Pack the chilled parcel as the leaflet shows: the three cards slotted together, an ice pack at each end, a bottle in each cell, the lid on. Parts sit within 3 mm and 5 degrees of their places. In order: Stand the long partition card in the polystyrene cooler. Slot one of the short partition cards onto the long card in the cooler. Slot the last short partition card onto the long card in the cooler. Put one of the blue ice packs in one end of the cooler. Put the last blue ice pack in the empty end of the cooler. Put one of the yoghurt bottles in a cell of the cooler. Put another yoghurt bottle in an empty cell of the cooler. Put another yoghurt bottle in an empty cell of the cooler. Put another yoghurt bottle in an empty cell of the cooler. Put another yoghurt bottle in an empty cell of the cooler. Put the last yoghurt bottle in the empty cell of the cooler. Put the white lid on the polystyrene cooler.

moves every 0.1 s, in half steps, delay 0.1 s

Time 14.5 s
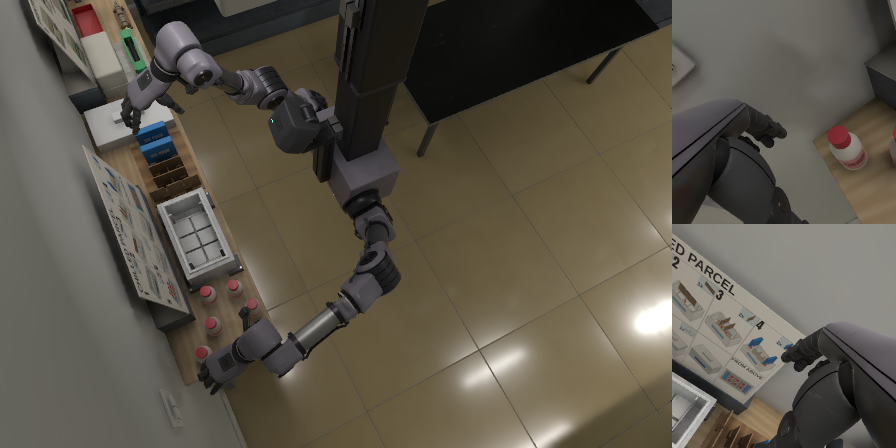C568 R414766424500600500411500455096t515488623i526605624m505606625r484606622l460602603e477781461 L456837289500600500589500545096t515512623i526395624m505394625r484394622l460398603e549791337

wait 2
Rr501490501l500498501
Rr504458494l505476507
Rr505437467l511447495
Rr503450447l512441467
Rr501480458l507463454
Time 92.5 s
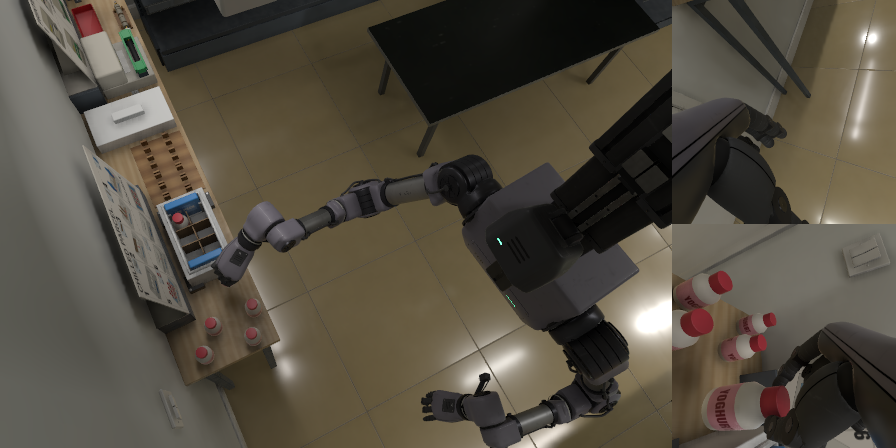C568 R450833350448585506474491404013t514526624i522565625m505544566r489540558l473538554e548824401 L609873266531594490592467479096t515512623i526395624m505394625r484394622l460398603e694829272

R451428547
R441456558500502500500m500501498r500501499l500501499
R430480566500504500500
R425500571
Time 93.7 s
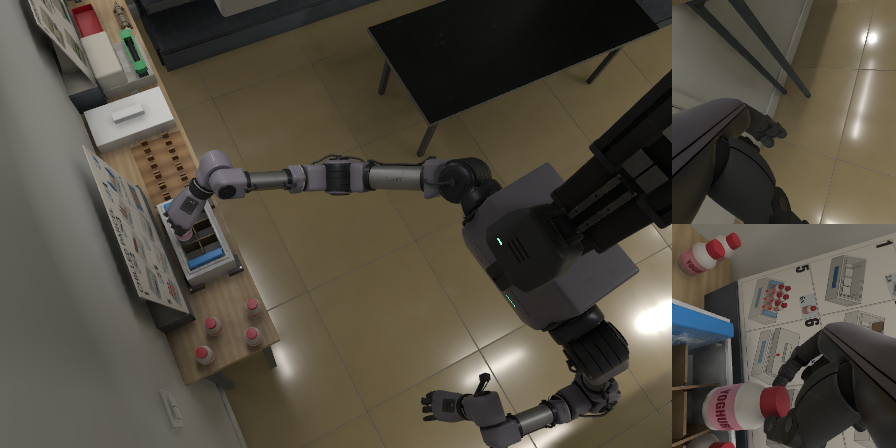C568 R418827381448585508470491405014t514526624i522565625m505545563r488542556l472539552e527801407 L609873266531594490592467479096t515512623i526395624m505394625r484394622l460398603e694829272

hold
R500502500
R500514502498502502500t503511497r500501500l500501499
R500526502
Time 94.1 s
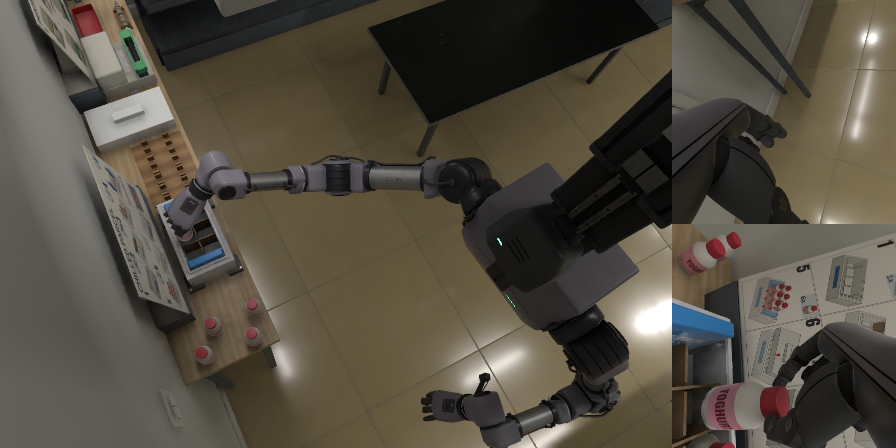C568 R418828381448585508469491405014t514526624i522565625m505545563r488542556l472540552e527801407 L609873266531594490592467479096t515512623i526395624m505394625r484394622l460398603e694829272

R502530500498502502500
R500530500
R500536500
R500544500
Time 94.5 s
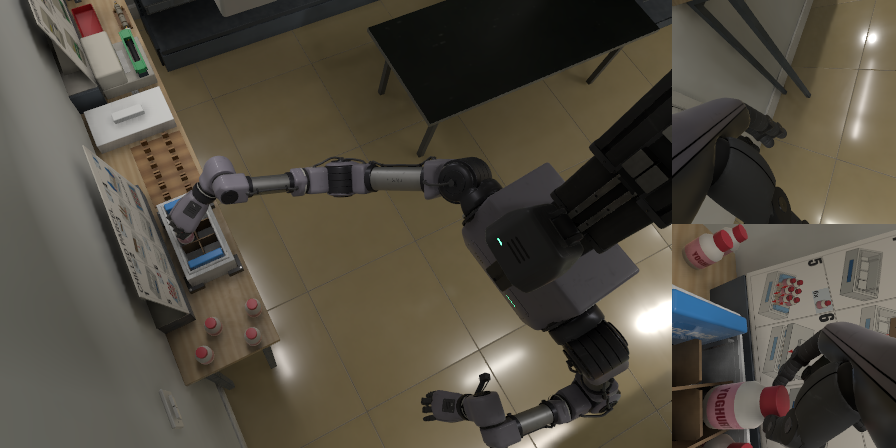C568 R418835381447584508468489406014t515526624i522565625m505545563r488543556l472540551e529803407 L609873266531594490592467479096t515512623i526395624m505394625r484394622l460398603e694829272

R500548500
R500544500
R500532500
R500522500
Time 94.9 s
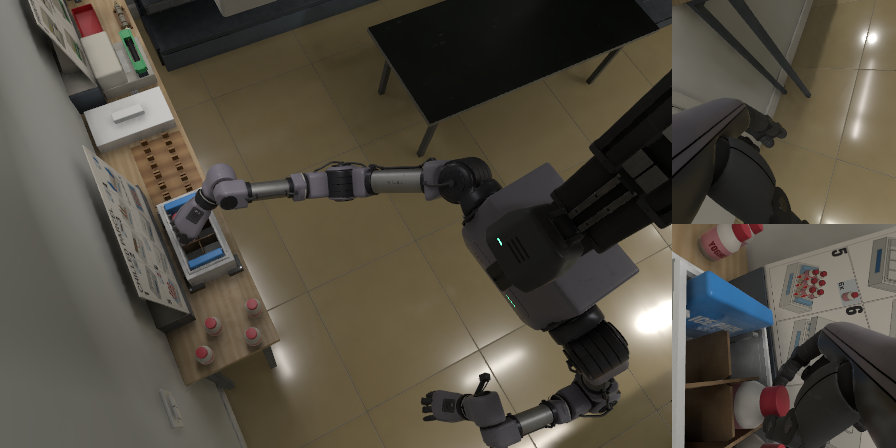C568 R418845381447584508468489406014t515526624i522565625m505545563r488543556l472540551e530806405 L609873266531594490592467479096t515512623i526395624m505394625r484394622l460398603e694829272

hold
R500502500
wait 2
R500502500t501505499i500495499
Rt500499500i500499500
R500500500i500501500
hold
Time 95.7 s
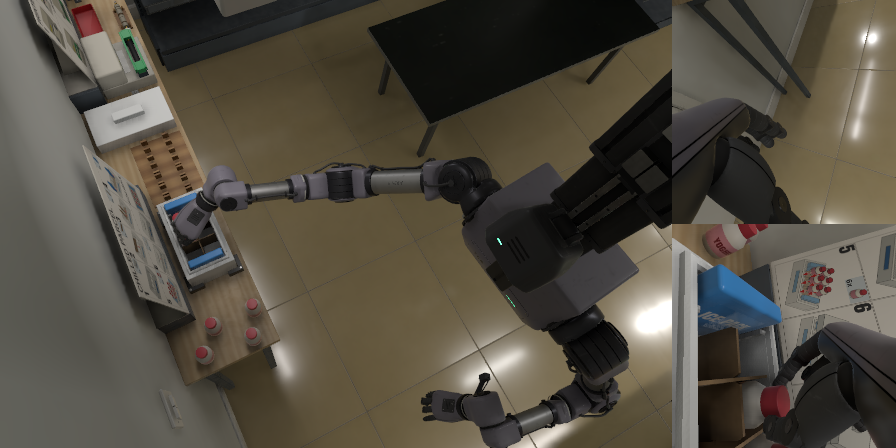C568 R418847381447584508468489406016t515525624i522566625m505545563r488543556l472540551e530806404 L609873266531594490592467479096t515512623i526395624m505394625r484394622l460398603e694829272

Rt500499500i500501500
Ri500501500
Rt500496500i500504500
Ri500503500
Rt500498500i500503500m500499504r500499503l500499503
Ri500502500m500498507r500498506l500499504
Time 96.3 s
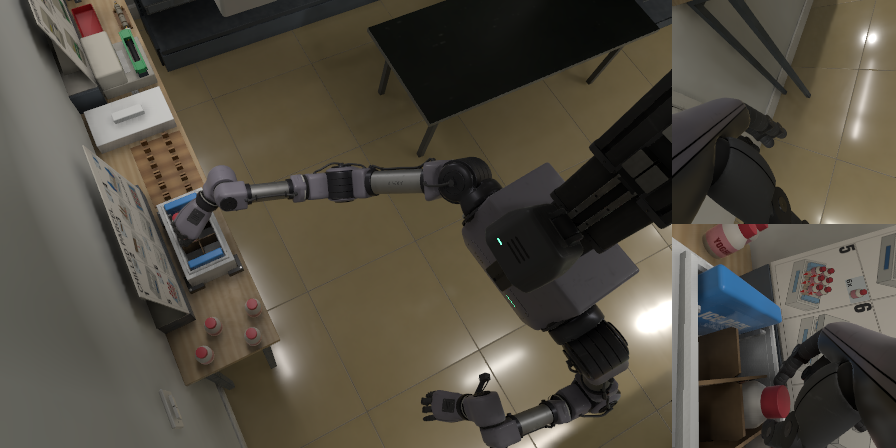C568 R418847381447584508468489406021t515521624i523570625m505545563r488543556l472540551e530806404 L609873266531594490592467479096t515512623i526395624m505394625r484394622l460398603e694829272

Rt500499500m500498507r500497507l500499504
Rm500500506r500498506l500499504
R502488498m500501505r500499504l500499504
R505470495l500499504
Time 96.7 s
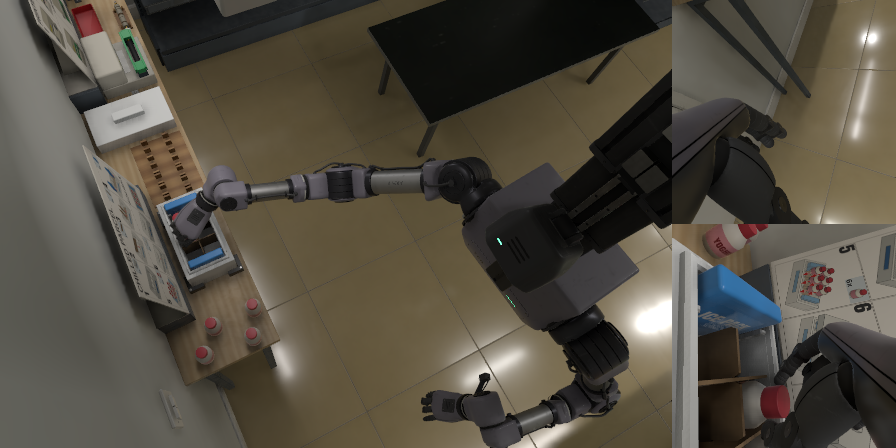C568 R418847381447584508468489406022t515521624i523572625m505543571r489540564l473539556e530806404 L609873266531594490592467479096t515512623i526395624m505394625r484394622l460398603e694829272

R521464481500498500500
R544470458500498498500r500500501
R565484439500498498500
R575496429500498498500
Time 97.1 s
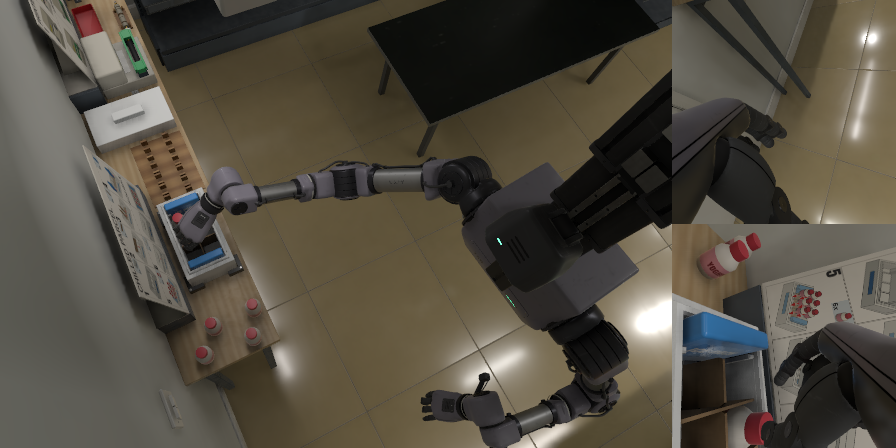C568 R425840374447585508469490405022t515520624i523572625m505544574r489540566l473538559e533809407 L609873266531594490592467479096t515512623i526395624m505394625r484394622l460398603e694829272

R576500426500498498500
R575502429500496498500
R574504427499496496500
R576504424
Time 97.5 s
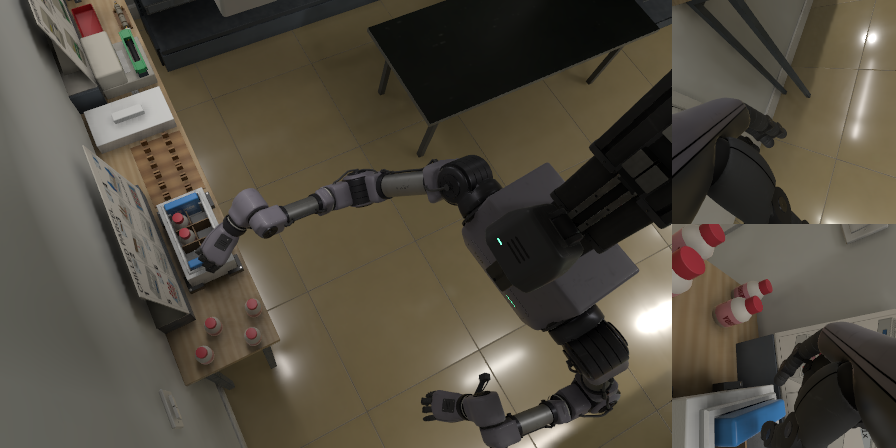C568 R442840358448585507471490405023t515520624i523572625m505544574r489540566l473538559e543818407 L609873266532594490592467479096t515512623i526395624m505394625r484394622l460398603e694829272

R576504424500498498500
R578506426502498498500
R573508431502498498500
R566506435500496498500
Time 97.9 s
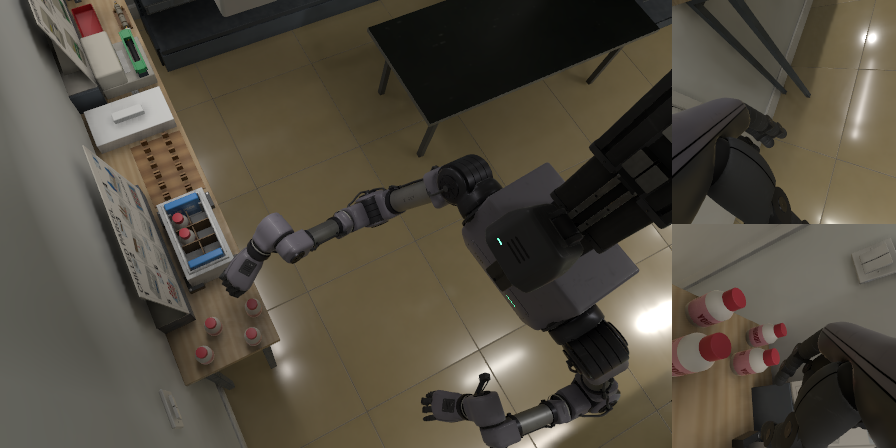C568 R459841342449586507472491405023t515520624i523572625m505544574r489540566l473538559e554828396 L609873266532594490592467479096t515512623i526395624m505394625r484394622l460398603e694829272

R552510448
R536520466
R519520482500500498500
R507510492
